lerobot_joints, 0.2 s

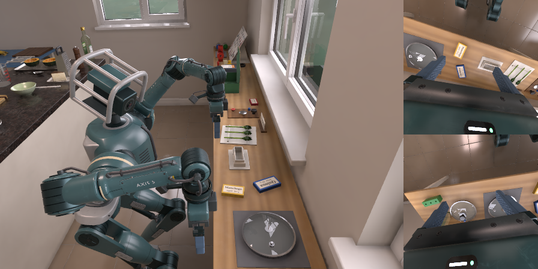R joints 8 127 3 94 128 -98 5, 339 -466 277, 0 0 -100, 0 100 0, 110. L joints 137 5 -105 71 137 -97 62, 416 -16 308, 0 0 -100, 0 100 0, 110. Torso joints 246. Base. Camera 350 -925 859, 1 84 -54, 100 -3 -4
{"right_j1.pos": 8.1, "right_j2.pos": 127.2, "right_j3.pos": 2.9, "right_j4.pos": 93.7, "right_j5.pos": 128.0, "right_j6.pos": -98.1, "right_j7.pos": 4.8, "right_grip.pos": 100, "left_j1.pos": 136.6, "left_j2.pos": 5.4, "left_j3.pos": -105.2, "left_j4.pos": 71.2, "left_j5.pos": 136.7, "left_j6.pos": -97.3, "left_j7.pos": 62.4, "left_grip.pos": 100, "t1.pos": 246.3, "forward.pos": 0.0, "left.pos": 0.0, "turn_left.pos": 0.0}

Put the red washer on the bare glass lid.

{"right_j1.pos": 8.2, "right_j2.pos": 127.1, "right_j3.pos": 2.8, "right_j4.pos": 93.7, "right_j5.pos": 128.0, "right_j6.pos": -98.1, "right_j7.pos": 4.7, "right_grip.pos": 100, "left_j1.pos": 136.7, "left_j2.pos": 5.4, "left_j3.pos": -105.2, "left_j4.pos": 71.2, "left_j5.pos": 136.7, "left_j6.pos": -97.3, "left_j7.pos": 62.4, "left_grip.pos": 100, "t1.pos": 246.3, "forward.pos": 25.0, "left.pos": 26.1, "turn_left.pos": -2.6}
